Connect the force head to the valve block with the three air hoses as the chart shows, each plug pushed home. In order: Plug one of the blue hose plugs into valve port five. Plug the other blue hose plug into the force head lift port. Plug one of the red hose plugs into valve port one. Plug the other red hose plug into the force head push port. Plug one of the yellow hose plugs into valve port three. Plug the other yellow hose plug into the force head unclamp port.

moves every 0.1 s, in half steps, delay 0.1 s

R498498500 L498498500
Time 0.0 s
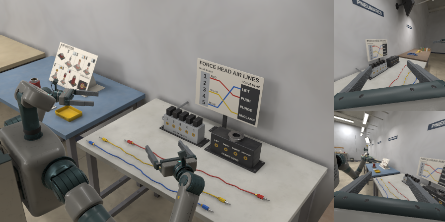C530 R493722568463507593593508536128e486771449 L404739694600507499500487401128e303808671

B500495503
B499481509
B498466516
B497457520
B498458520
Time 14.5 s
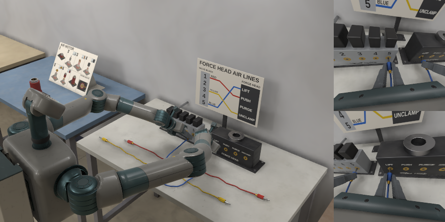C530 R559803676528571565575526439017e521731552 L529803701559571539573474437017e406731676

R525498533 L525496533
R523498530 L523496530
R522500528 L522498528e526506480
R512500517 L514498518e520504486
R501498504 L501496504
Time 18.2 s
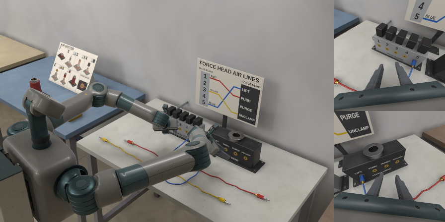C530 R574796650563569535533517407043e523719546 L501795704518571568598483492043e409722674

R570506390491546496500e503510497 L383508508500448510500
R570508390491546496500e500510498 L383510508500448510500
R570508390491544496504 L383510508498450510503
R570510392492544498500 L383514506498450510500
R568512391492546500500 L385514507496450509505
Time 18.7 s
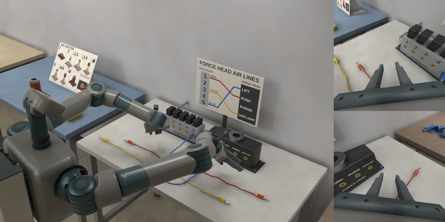C530 R589797628572569509503510401047e524719543 L478797706489572569596489527043e405723677

R563514396492546500500 L388518503496448509500
R560516399490546500500 L392520504496448509500e488510507
R551518408490544500500 L399522502496450507500e495492503
R545518416490540500503 L409520500496452507500e496490501
R533514432494534501500 L422516497495458505500e500498502
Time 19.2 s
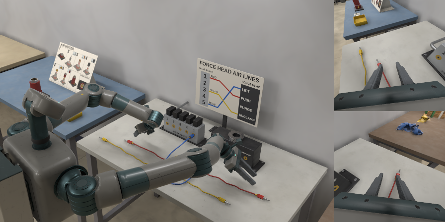C530 R603801607570569482471504404047e524725544 L456801707462572558581496558048e401725680

R523514450494526501500 L439516497495464505500e498512501
R514508468496518501500 L458510496495474503500e500510500
R505504481498510500500 L474506498498484501500e505504497
R501500488500506500500 L484502498500492502500e510498494
Le515492491
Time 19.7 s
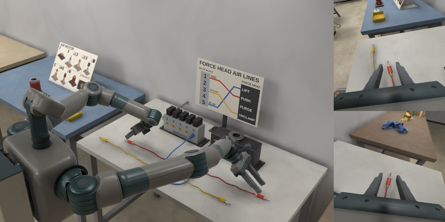C530 R608804597565568467454500411050e522730550 L444804707448572545565500576048e400724681

L497498497500498500500
hold
R498496500
hold
hold
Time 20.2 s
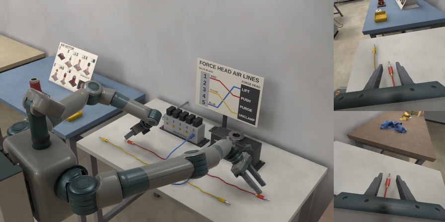C530 R608804596564569466453500412050e522731549 L443804707447572545564500577048e400722680

hold
R496514499498500500495 L498514500500500500497
R498530500498500500488 L500530500500500500490
R498550501 L500548500
R498556500500498498500 L502554500
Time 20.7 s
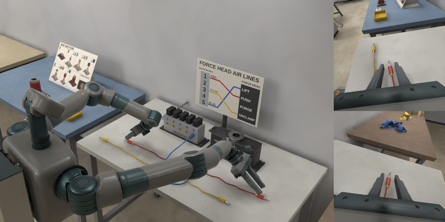C530 R608807596564568465453500412038e521732551 L443807707447572544564500577038e401723680

R496548501500498498500 L500548500
R497534497 L498536500
R497516497
R497506497500500500497 L496508499500500500497
hold
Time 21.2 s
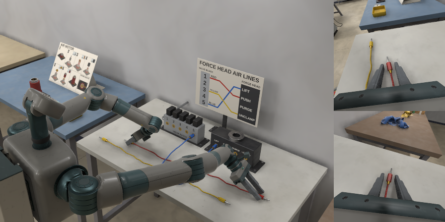C530 R609815597565568466454500411037e520739553 L444815707446572544564500577038e403729679

R496498499500500500465 L498500500500500500465
hold
hold
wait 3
R496490499500498500500 L498490500500502500500
R496482501500496500500 L500482500500506500500
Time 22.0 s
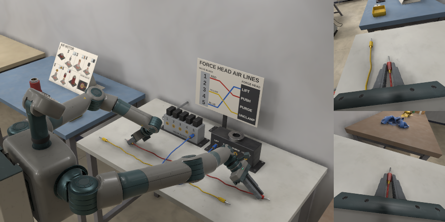C530 R609816597565568466454500411017e519739553 L444815707446572544564500577017e403730679

R491468510500486500500 L507468504500516500500
R485460519500478500500 L513460507500526500500
R473456533500466500500 L520458509500538500500
R464456545502460500500 L528460511500544500500
R454460555502456500500 L534464514500548500500
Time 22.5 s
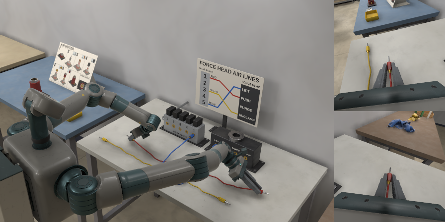C530 R606810601569567475466499406017e523733548 L446809709454572552575500566017e401725680

R446466561500456500500e511454472 L537468515500548500500e495482505
R438470569500454500500e506460483 L541470516498550500500e484466506
R434472576500454500500e502466490 L544474515499550498500
R429476579500454500500e501476496 L548476516499550498500
R427480581500454500500e498478500 L548482516500550498500
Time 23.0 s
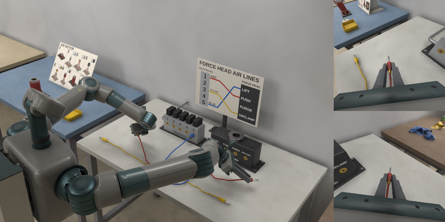C530 R595803615574567498498500400017e526722540 L455803712474572565593500536017e397717682

R426484585500454500500 L551484517500550498500
R425486587500454500500 L551486517500550500500
R425490589500454500500 L553488517500550500500
R427492589502454500500e494498515 L555490520500550500500
R431494588502454500500e493500519 L555494520500550498500
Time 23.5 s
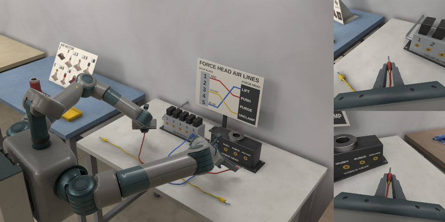C530 R580801632571567521530499404017e526718540 L466801716498572569600501502017e393713683

R435496587502452500500e494502517 L555496518500550498500
R443498583500452500500e494506517 L553500519500550498500
R448502578500452500500e494508517 L552500521500550498500
R457504574500454500500e494512517 L552502521500550498500
R467504568502456500500e494512515 L550502523500548498500
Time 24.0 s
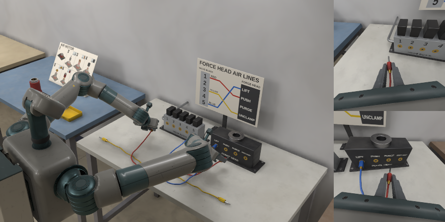C530 R569801650560567543559499419017e524718543 L477801720522572566595500467017e387713686

R479506559502460500500e494514515 L544506521500546500500
R488504549502466499500e494514515 L538506522500542500500
R494504532502476499500e494508517 L529504517500532500500
R500500518500486500500e494508515 L519500513500520498500
R502498509500494500500e494506515 L513498507
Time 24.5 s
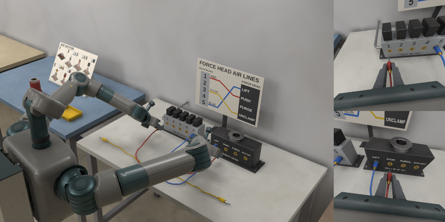C530 R565803661548567557577500436017e524719545 L486802725540572557581501442017e383714688

R503498505 L509498506
R503498505 L507496506500502500500
R503498505 L505498505
R503498503 L503498503
R501498502 L501498502
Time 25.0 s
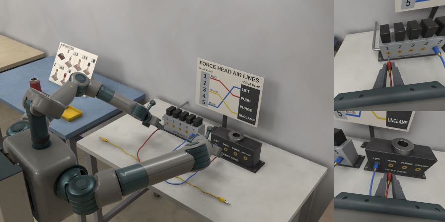C530 R566803662547567558578500437017e523719547 L488802727542572555579500439017e383715688

R500498500
L500496500
hold
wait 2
R502500500 L501496502500502500500
R505502503500498500500 L505496505
